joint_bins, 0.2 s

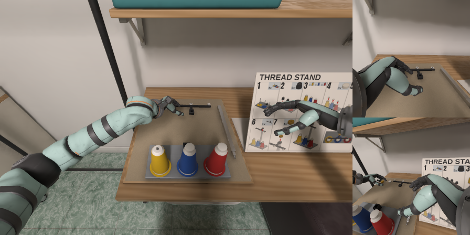R joints 24 54 26 130 110 -96 90, 460 -258 1005, 8 76 -64, 99 -11 0, 60, tips 13 3 105, 18 75 105, 3 76 105. L joints 67 36 -45 99 51 -64 116, 627 -16 897, 15 -75 -64, -98 -20 1, 25, tips 13 -14 105, 12 -65 105, 5 -36 62. Torso joints 158. Base. Head 0 31. Camera 209 -1 1272, 70 0 -71, 0 -100 0

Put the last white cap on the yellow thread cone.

128 128 128 128 128 128 128 191 128 128 128 128 128 128 128 128 128 130 125 130 99 123 146 114 79 128 128 128 128 128 128 128 128 128 128 128 128 128 128 128
